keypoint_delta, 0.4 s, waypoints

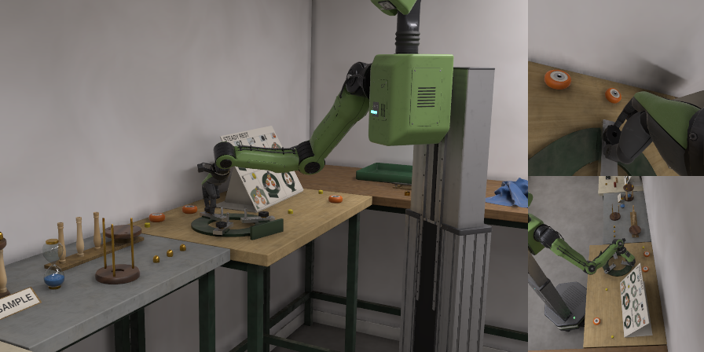R -180 496 2058, 0 100 0, -40 0 92, 22, tips 17 21 124, 15 70 125, 7 45 69, -10 42 62. Base. Camera 537, 0 18 98, 100 -1 0

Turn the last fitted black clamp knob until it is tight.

R500500500496499509504499492t478508500i520493500m500500499r500500500 B500500500
